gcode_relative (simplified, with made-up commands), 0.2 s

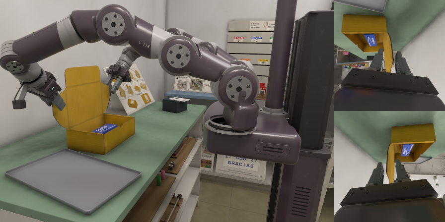R 631 -144 983, 12 70 -70, -99 0 -17, 36. L 628 193 983, 16 -70 -70, 97 0 23, 36. Base. Camera 33 815 1161, 30 -92 -24, -95 -32 2

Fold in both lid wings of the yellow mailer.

T1 G91 G1 X1.3 Y-1.9 Z-0.1 A0.0 B-0.4 C0.0 S0.0
T2 G91 G1 X3.4 Y2.1 Z0.0 A0.0 B0.0 C0.5 S0.0
